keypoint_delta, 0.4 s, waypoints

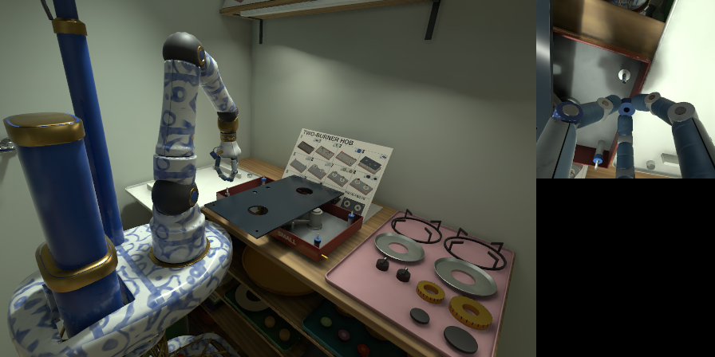R -134 408 980, 1 100 1, -54 0 84, 15, tips 0 -14 146, 14 8 146, -14 7 147. Base. Camera 527, 2 38 92, 100 -4 0

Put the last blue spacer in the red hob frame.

R493512481494500514510500489t500509496i489494494m512493493
